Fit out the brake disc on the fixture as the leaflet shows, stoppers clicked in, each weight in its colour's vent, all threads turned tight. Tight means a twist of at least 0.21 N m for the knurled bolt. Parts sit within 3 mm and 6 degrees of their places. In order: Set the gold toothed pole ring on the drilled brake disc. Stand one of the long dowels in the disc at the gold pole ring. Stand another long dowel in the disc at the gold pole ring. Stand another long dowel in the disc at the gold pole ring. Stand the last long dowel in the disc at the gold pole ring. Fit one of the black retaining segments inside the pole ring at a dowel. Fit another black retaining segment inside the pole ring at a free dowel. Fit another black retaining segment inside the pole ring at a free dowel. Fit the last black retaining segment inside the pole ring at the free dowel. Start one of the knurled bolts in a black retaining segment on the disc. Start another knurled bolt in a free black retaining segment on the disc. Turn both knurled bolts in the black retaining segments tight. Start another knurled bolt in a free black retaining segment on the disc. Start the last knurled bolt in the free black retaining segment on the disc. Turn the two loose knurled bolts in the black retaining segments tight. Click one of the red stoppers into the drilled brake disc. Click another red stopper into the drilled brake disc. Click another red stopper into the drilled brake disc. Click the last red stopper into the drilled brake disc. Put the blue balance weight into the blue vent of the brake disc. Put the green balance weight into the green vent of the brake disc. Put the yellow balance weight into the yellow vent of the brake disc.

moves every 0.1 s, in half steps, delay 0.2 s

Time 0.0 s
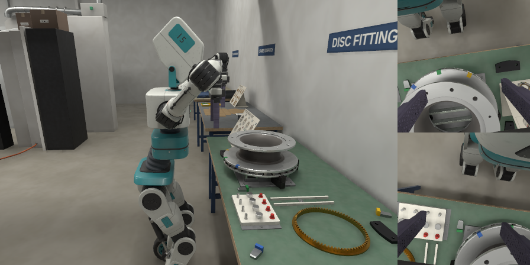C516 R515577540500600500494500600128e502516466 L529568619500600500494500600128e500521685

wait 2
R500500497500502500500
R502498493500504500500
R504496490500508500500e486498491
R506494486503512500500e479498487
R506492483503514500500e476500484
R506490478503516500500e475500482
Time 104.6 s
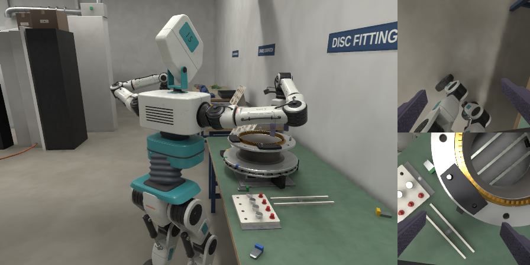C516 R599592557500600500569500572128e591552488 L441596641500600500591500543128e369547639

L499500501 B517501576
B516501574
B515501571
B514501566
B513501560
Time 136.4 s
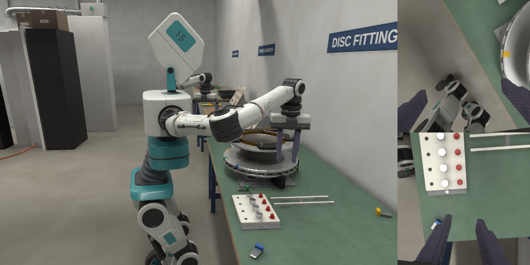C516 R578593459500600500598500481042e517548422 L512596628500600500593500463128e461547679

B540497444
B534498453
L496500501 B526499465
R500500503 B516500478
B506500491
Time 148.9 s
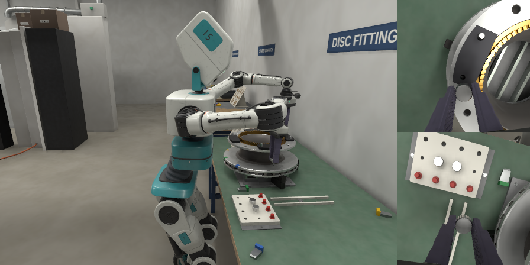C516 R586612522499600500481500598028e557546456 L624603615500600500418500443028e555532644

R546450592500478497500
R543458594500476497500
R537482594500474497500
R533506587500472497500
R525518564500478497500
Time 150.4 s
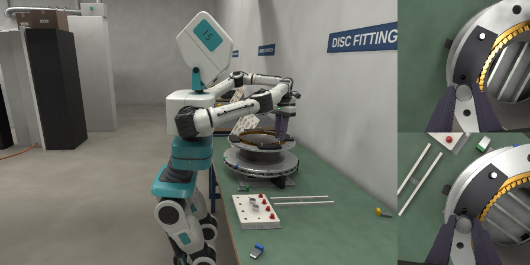C516 R602602561500600501444500583028e560544498 L624603614500600500421500439028e556532644

R489506494499470501500 L509506489500472500500
R493510496500482500500 L504510493500482500500
R496512498500494500500 L502512496
R499514501 L501512499
R499514501 L500514500
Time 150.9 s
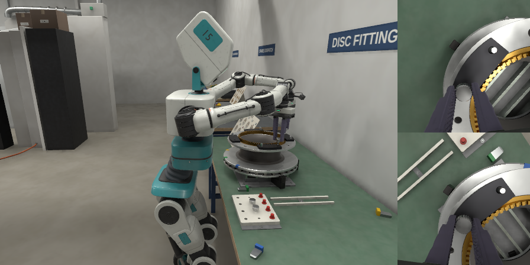C516 R600604559500600500428500570028e561545495 L626605612500600500435500424028e557532642

R500514500 L500514500e500500500
R501512499 L500514500500498500500e499498499
R500508500
L497506500500500500500
hold
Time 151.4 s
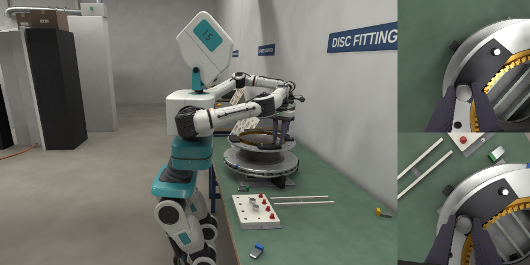C516 R600608559500600500428500569028e562547495 L626608611500600500436500423028e558533641

hold
R501502499500548500500 L497506500500550500500
R501502499500596500500e497488497 L497506500500598500500
R501502499500612500500 L497506500500614500500
R501502499500612500500 L497506500500616500500e500510506
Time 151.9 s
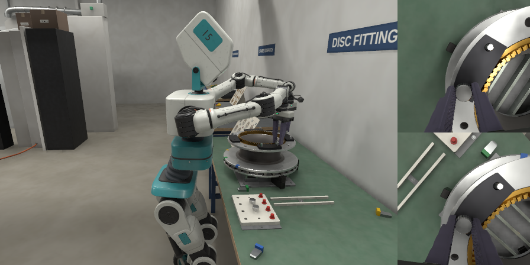C516 R600608559500600500457500591028e561546495 L626608611500600500413500452028e558534642

R501502499500612500500 L497506500500616500500
R501502499500614500500 L497506500500616500500
R501502499500614500500 L499506501501616499500e501510507
R501502499500614500500 L499506501501616499500
R501502499500614500500 L499504501500616500500
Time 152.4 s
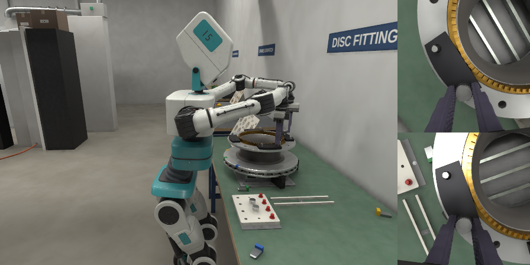C516 R600608559500600500552500586028e561545495 L626608611500600500412500547028e558537643

R501502499500614500500 L499504501500616500500e501510504
R501502499500612500500 L499504501500616500500
R501500499499612501500 L499504501500616500500
R501500499499614501500 L499504501500616500500e503508503
R501500499500614500500 L500504500500616500500
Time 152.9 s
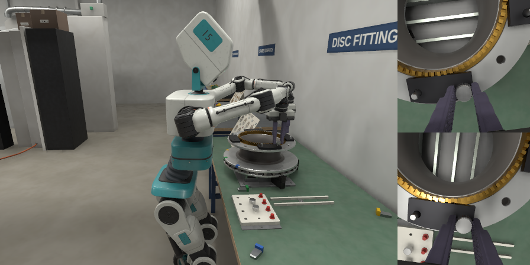C516 R600608559500600501598500483028e560542495 L626608612500600500513500599028e558541645

R501500499500614500500 L500504500500616500500
R501500499499614501500 L500504500500616500500e501506501
R501500499499612501500e493482507 L500504500500616500500
R501500499500612500500 L500504500500616500500
R501500499500614500500 L500504500500616500500
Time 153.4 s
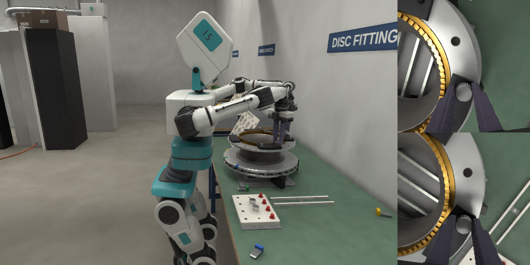C516 R600608559500600500530501404028e559538496 L626608612500600500595500532028e559542645

R501500499500614500500 L499504499500616500500e501508501
R501500499500614500500 L499504499500616500500
R501500499499614501500 L499504499500616500500e501508501
R501500499499612501500 L499504499500616500500
R501500499499612499500 L499504499500616500500e501506501
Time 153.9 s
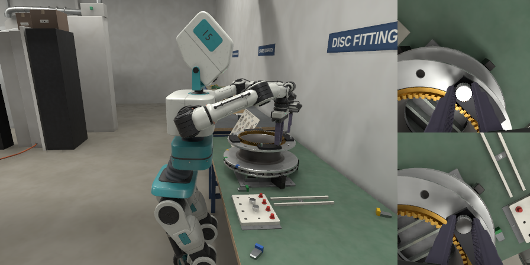C516 R600608559500600501428500430028e558534497 L626608612500600500571500430028e560545645

R501500499497614500500 L499504499500616500500
R501500499499606501500 L499504499500608500500e497502503
R501500499500564500500 L497504500500566500500
L497504500500522500500
R501500499499504501500
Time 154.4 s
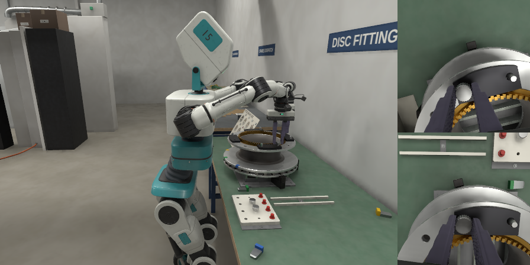C516 R600608559500600501401500516028e556531499 L627608612500600500485500401028e560545646

hold
hold
R501500499500498500511 L497504500499500501511
hold
hold
hold
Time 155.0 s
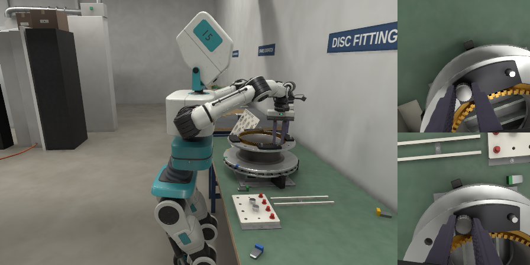C516 R600608559500600501402500518028e556531499 L627608612500600500483500401028e560545646

hold
L499502501500500500500
R499500501500492500500 L500500500500492500500
R500500500500450500500 L501500501500450500500
R500500500500406500500 L501500501500406500500
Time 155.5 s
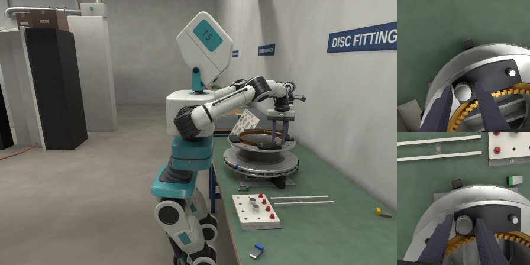C516 R600608559500600501401500515039e556531499 L626609612500600500485500401039e559546646

R500500500500388500500 L499500501500388500500e500494500
R500500500500384500500 L499500501500384500500
R500500500500382500500 L500498500500384500500e500490497
R500502500501384499500 L501500499500384500500
R500502500501384499500 L501500499500384500500
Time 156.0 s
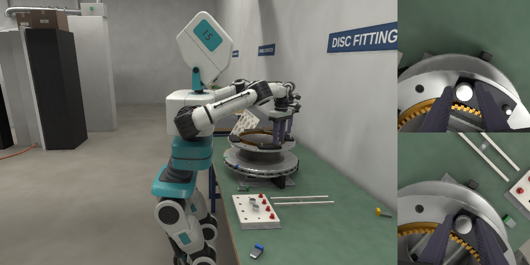C516 R600608559499600500436500423039e558535497 L626609612500600500577500436039e559544646

R500500500500384500500 L500500500500384500500e500492497
R500500500500384500500 L499500501500384500500
R500500500500384500500 L500500500500384500500e497488497
R500500500500384500500 L500500500499384501500
R500500500500384500500 L500498500500384500500
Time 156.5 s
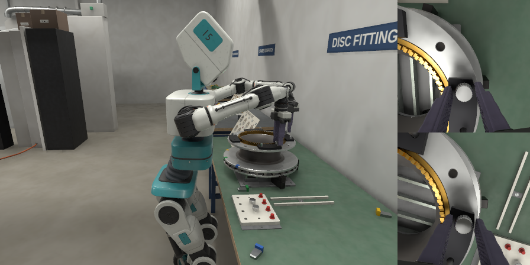C516 R600608559500600500542500409039e559539496 L626609612500600500591500542039e559542645

R501500499500384500500e503504497 L500500500500384500500e499492496
R501500501501384499500 L500500500500384500500
R500500500500384500500 L500500500500384500500
R500502500500384500500 L499500499499384501500e499490496
R500500503501384501500 L500500500499384501500
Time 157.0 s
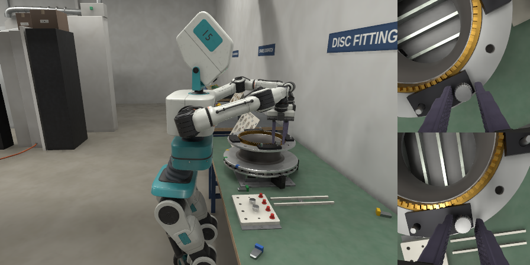C516 R600608559500600500600500499039e560542495 L626609612500600500502500600039e559541645

R499500499500384500500 L500500500500384500500
R500500500500384500500 L500500500500384500500e497488497
R500500500500384500500 L500500500500384500500
R500500500500384500500 L500500500500384500500e499486496
R500502500500392500475 L500500500500392500475
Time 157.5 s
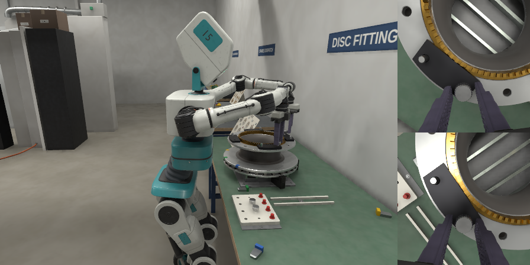C516 R600608559500600501554500584039e561544495 L626609612500600500416500554039e558538644

R500500500500434500500 L500500500500434500500
R500500500500478500500 L500500500500478500500
L500500500
hold
hold
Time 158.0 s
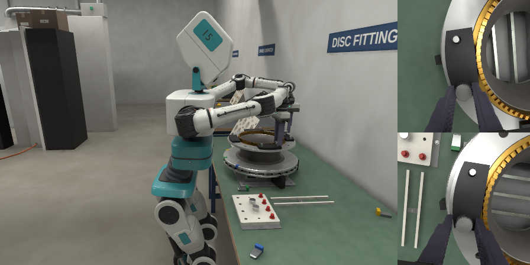C516 R600608559500600501494499600029e561546495 L626609612500600500400500494028e558536643

R499500499500508500500 L500500500500508500500
R499500499500550500500 L500500500500550500500
R499500499499594501500 L500500500500594500500e500506503
R500500500499614501500 L500500500500612500500
R500500500500616500500 L500500500500616500500
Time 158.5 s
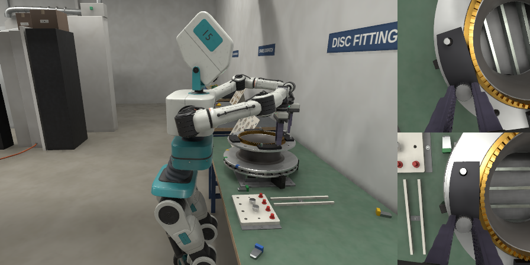C516 R600609559500600501520499598028e561546495 L626609612500600500402500521028e558537643

R500500500500616500500 L499500499500616500500e498508504
R500500500499616501500e494484506 L499500499500616500500
R500500500499616501500 L499500499500616500500
R500500500499616501500 L497500500500616500500
R501500501500616500500 L499500501500618500500e498504504
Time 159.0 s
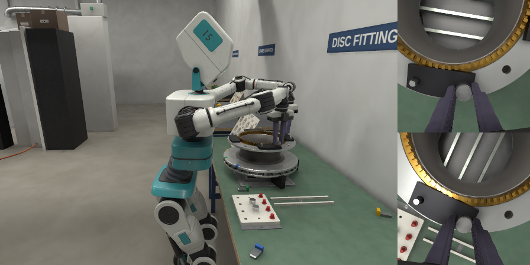C516 R600609559500600501597500524028e561543495 L626609612500600500476500597028e559539644

R501500501500618500500 L499500501500618500500
R503500500500618500500 L499500501500616500500
R503500500500616500500 L499500501500616500500e501504501
R503498500500616500500 L499500501500616500500
R503498500500616500500 L499500501500616500500
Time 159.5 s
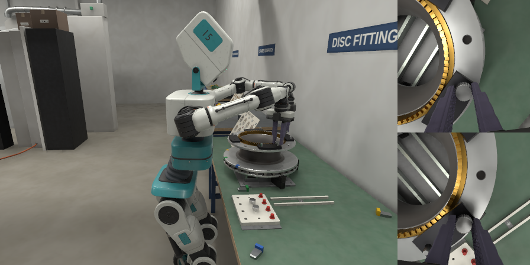C516 R599609559500600501555500416028e559539495 L626609612500600500584500554028e559542645

R503498500500616500500 L499500501500616500500
R504498499500616500500 L499498501500616500500e499500501
R504498499500616500500 L500498503500616500500
R503498497500618500500 L500498503500616500500
R503498497500618500500 L500498503500616500500
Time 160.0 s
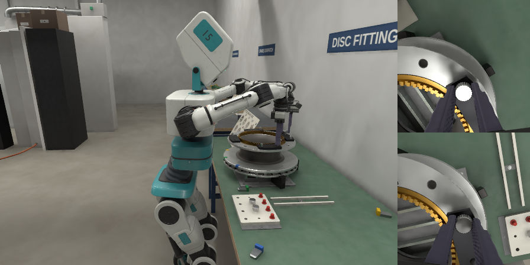C516 R599609560500600501449500414028e558536497 L626609612500600500585500448028e559544646

R503498497499616501500 L500498503500616500500e500500500
R503498497499616501500 L501498501500616500500
R503498497499608501500 L501498501500608500500
R502498496499566501500 L501498501500566500500
R502498496499524501500 L500498500500522500500
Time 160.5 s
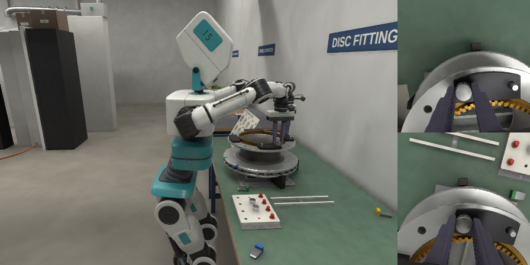C516 R600609560500600501400500507028e556532499 L626609612500600500492500400028e560546646

hold
hold
R502498496499498501511 L500498500500500500511
hold
hold
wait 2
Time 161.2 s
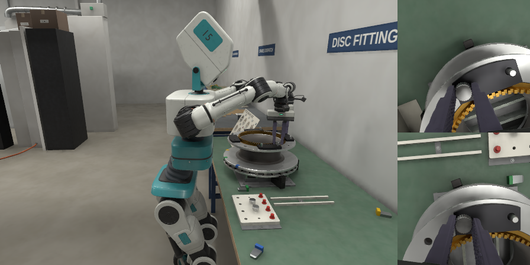C516 R600609560500600501402500517032e556531499 L626609612500600500482500402028e560547646

hold
R499500501500492500500 L500502500500490500500
R499500501500450500500 L500500500500450500500e497492500
R500500500500406500500e503506497 L500500500500406500500
R501500499500388500500 L500500500500388500500
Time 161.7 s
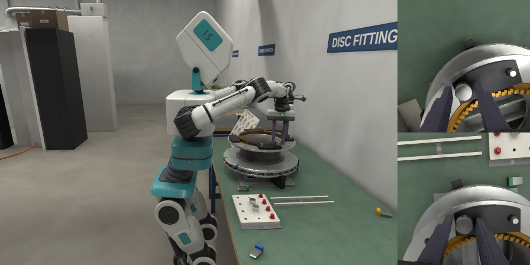C516 R600608559500600500400500509039e556532499 L626609612500600500491500400039e559546646

R501500501501384499500 L500500500500384500500
R501500501501384499500 L500500500500384500500e499490499
R500500500500384500500 L500500500500384500500
R500500500500384500500 L500500500500384500500
R500500500500384500500 L499502501501384501500e500494497
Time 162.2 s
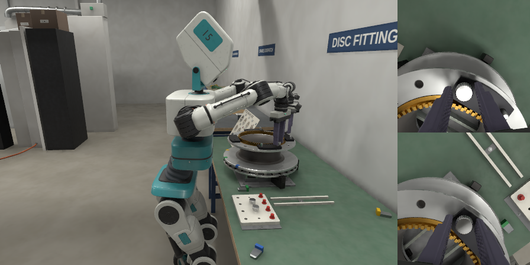C516 R600608559500600500445500416039e558536497 L626609612500600500584500445039e559544646

R500500500500384500500 L500500500501384501500
R500500500500384500500 L501498499500384500500e499488496
R500500500500384500500 L500500500500384500500
R500500500500384500500 L500500500500384500500
R500500500500384500500 L500500500500384500500e499492499
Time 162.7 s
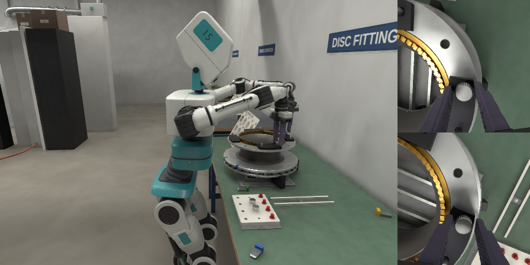C516 R600608559500600500552500414039e560540496 L626609612500600500586500552039e559542645

R500500500501384501500 L500500500500384500500
R500502500501384501500 L500498500500384500500
R500502500500384500500 L500500500500384500500e497490497
R500500500500384500500 L500500500500384500500
R499498501500384500500 L499500499500384500500e497488497
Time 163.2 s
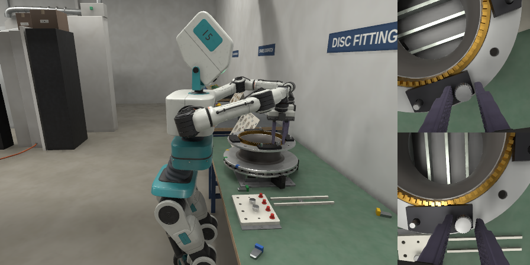C516 R600609559500600500600500510039e561543495 L626609612500600500490500600039e559540645

R500500500500384500500 L500500500500384500500
R500500500500384500500 L500500500499384499500
R500500500500384500500 L500500500499384499500e497488497
R500500500500392500475 L500500500500392500475
R500500500500432500500 L500498500500434500500
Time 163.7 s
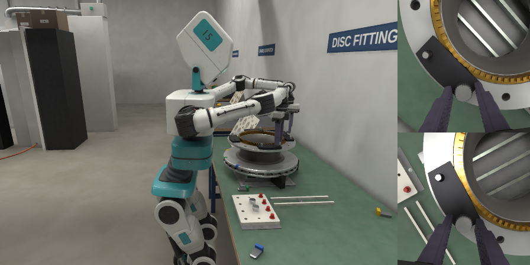C516 R600608559500600500534500594039e561546495 L626609612500600500406500534039e558537644

L500500500500478500500
hold
hold
R500500500500500500500
R500500500500508500500 L499500501499508501500
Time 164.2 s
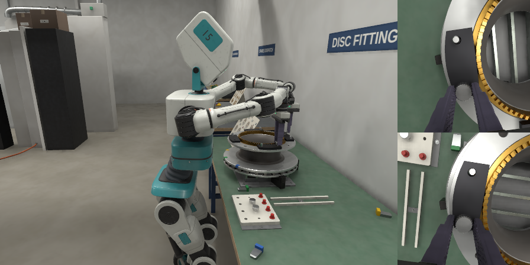C516 R600609559500600500494500600028e561546495 L626609612500600500400500494028e558536643

R500500500500550500500 L499500501499550501500
R500500500500594500500 L499500501500594500500e500504503
R500500500500612500500 L500500500500612500500
R500500500500616500500e497486503 L500500500500616500500
R500500500500616500500 L499500501500616500500
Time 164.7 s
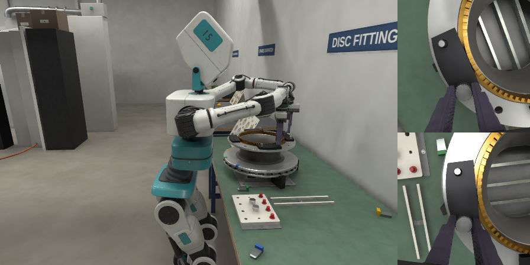C516 R600609559500600500531500595028e561546495 L626609612500600500405500532028e558537644

R500500500500616500500 L499500501500616500500e501510504
R501500501500616500500 L499500501500616500500
R501500501500616500500 L499500501500616500500e500506503
R501500501500618500500 L499500501500616500500
R501500501500618500500 L499500501500616500500
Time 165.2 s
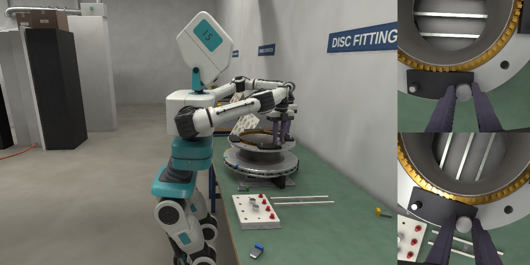C516 R600609559500600500599500513028e561543495 L626609612500600500487500599028e559541645

R501500501500616500500 L499500501500616500500e500504503
R504500502500616500500 L499500501500616500500
R504500502500616500500 L499500501500616500500
R504500502500616500500 L499500501500616500500e500508503
R503500500500616500500 L499500501500616500500
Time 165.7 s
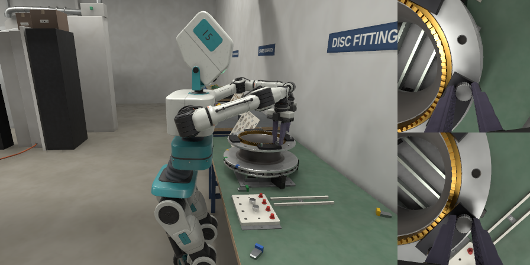C516 R599609559500600500555500416028e560540496 L626609612500600500584500555028e559543645

R504500499500618500500e493482507 L499500501500616500500e499502501
R504500499500618500500 L499500501500616500500
R504500499499616499500 L499500501500618500500
R504500499499616499500 L499500501500618500500e498504504
R504500499497616500500 L499500501500616500500
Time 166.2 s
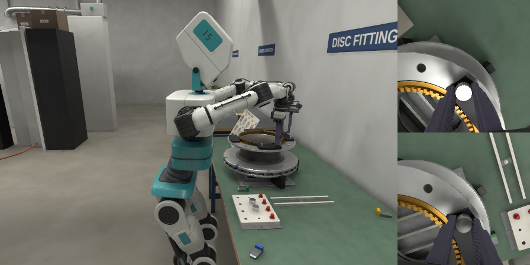C516 R599609560500600501439500421028e558535497 L626609612500600500579500439028e559545646

R503500497499616501500 L499500501500616500500
R503500497499608501500 L499500501500608500500e497502503
R503500497499568501500 L499500501500566500500
L499500501500522500500
hold
